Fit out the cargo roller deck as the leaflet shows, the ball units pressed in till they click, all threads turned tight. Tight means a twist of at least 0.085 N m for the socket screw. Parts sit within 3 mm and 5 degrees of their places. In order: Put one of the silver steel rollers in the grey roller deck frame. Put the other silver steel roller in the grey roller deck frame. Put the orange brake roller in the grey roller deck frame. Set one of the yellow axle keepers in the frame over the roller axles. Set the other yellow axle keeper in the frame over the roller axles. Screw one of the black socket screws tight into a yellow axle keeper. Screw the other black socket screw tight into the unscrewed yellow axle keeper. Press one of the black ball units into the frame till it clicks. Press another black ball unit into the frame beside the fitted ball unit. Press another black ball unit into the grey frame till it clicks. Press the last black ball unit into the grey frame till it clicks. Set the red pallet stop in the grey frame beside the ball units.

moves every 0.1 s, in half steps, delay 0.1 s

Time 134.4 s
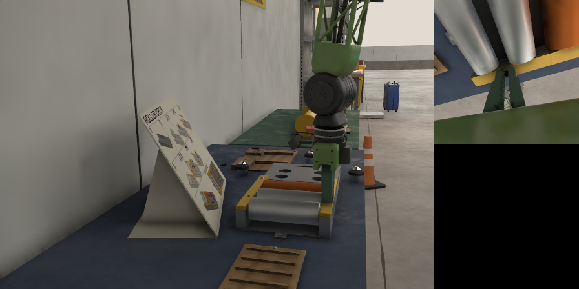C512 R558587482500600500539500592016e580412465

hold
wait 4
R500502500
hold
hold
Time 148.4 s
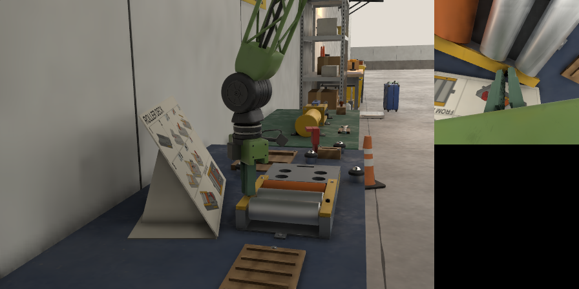C512 R515586495500600500538500408009e565423464

R500500500500564500500
R500500500500578500500
R500500500500582500500
R500500500500582500500
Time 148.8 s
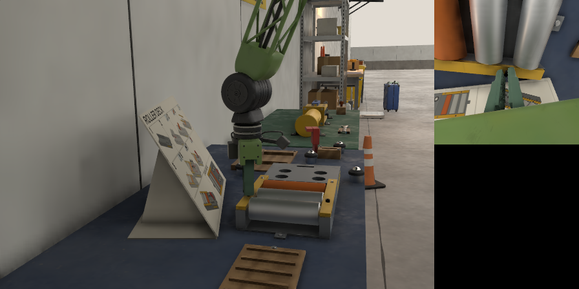C512 R515586495500600500498500400008e564423464

R500500500500580500500
R500500500500580500500
R500500500500580500500
R500500500500580500500
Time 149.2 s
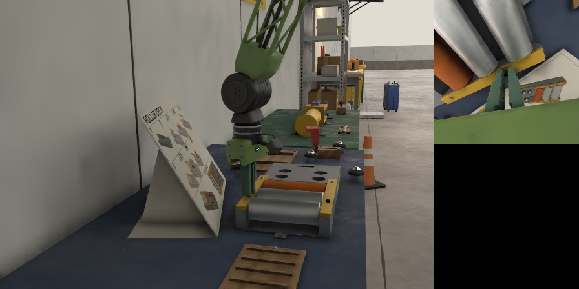C512 R515586495500600500440500420008e564423464

R500500500500580500500
R500500500500580500500
R499500499500580500500
R499500499500580500500
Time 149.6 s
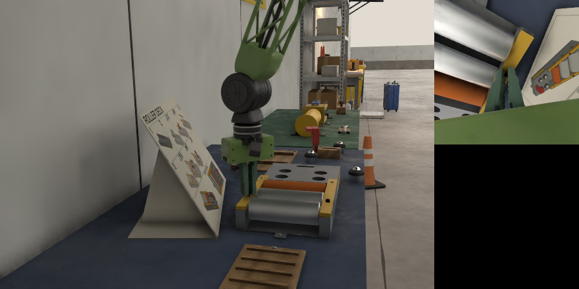C512 R515587495500600500405500469008e564423464

R500500500501580501500
R500500500501582501500
R499500499500582500500
R499500499500580500500
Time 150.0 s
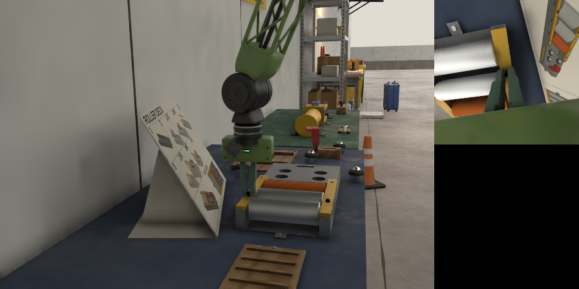C512 R515587495500600500405500530008e564423464

R500500500500580500500
R500500500500580500500
R499500499500580500500
R499500499500580500500
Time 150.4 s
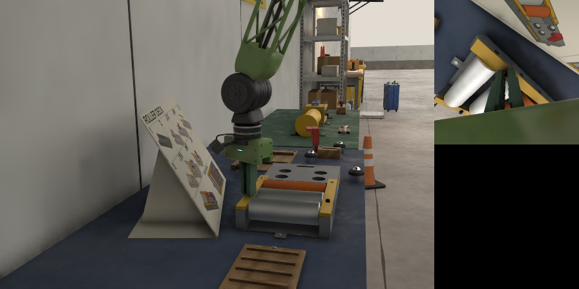C512 R515587495500600500440500580008e564423464

R499500499500580500500
R500500500499580501500
R500500500499580501500
R500500500500574500500
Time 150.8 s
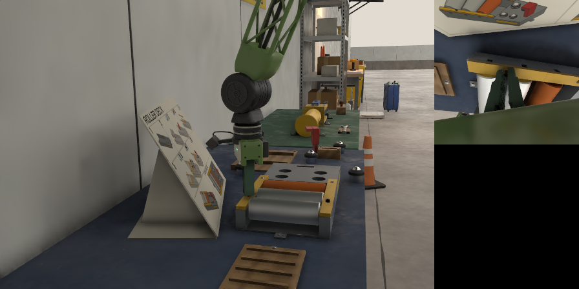C512 R515587495500600500497500600008e564423464

R497500500500546500500
R497500500500516500500
hold
hold
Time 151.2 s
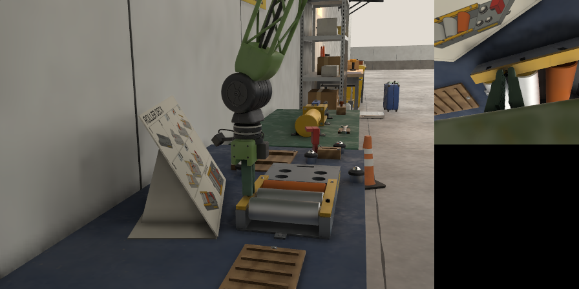C512 R515587495500600500533500594008e564423464

R500500500500500500500
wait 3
R500500500500500500507
hold
hold
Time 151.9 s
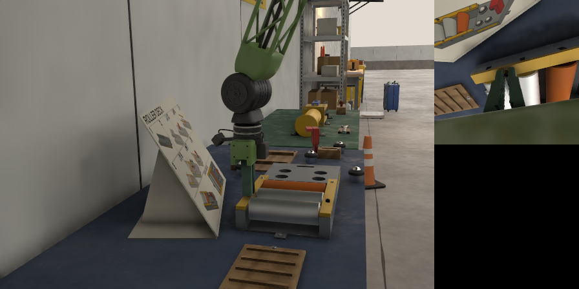C512 R515587495500600500534500594014e564423464

hold
R500500500500496500500
R500500500500472500500
R500500500500442500500
